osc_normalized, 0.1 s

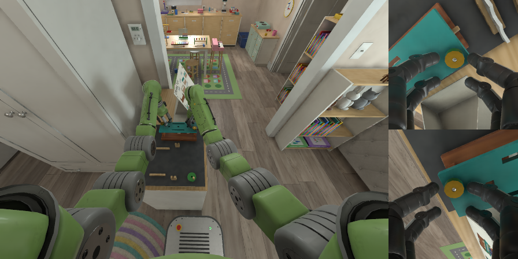R 651 -3 121, 6 -3 -100, 35 94 0, 34, tips 18 -25 147, 18 25 147, -18 25 146, -18 -25 146. L 684 202 123, 5 -5 -100, 63 78 0, 34, tips 19 25 146, 18 -25 147, -18 -25 147, -18 25 146. Base. Camera 123 -8 751, 62 2 -79, 2 -100 -1

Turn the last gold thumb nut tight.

[-0.003, 0.021, 0.000, 0.000, 0.002, 0.339, 0.46, 0.000, 0.000, 0.000, 0.000, 0.000, 0.000, 0.000, 0.000, 0.000, 0.000, 0.000, 0.000, 0.005, 0.024, -0.002, 0.001, 0.000, 0.346, 0.47, 0.000, 0.000, 0.000, 0.000, 0.000, 0.000, 0.000, 0.000, 0.000, 0.000, 0.000, 0.000, 0.000, 0.000, 0.000]
